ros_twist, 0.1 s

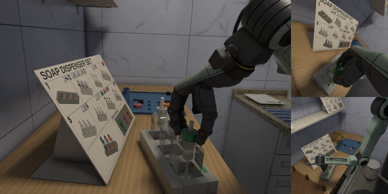R 357 342 143, 0 0 -100, 82 -57 -1, 38, tips 19 27 148, 31 84 149, 8 84 149, -13 52 67. Base. Camera 295 766 341, 36 -89 -28, -92 -39 4

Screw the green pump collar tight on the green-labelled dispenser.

twist: {linear: {x: 0.000, y: 0.000, z: 0.000}, angular: {x: 0.00, y: 0.00, z: 0.00}}
gripper: {position: 0.048}
thumb: {thumb_x: 0.000, thumb_y: 0.000, thumb_z: 0.000}
index: {index_x: 0.000, index_y: 0.000, index_z: 0.000}
middle: {middle_x: 0.000, middle_y: 0.000, middle_z: 0.000}
ring: {ring_x: 0.000, ring_y: -0.012, ring_z: 0.028}
cmd_vel: {linear: {x: 0.000, y: 0.000}, angular: {z: 0.00}}
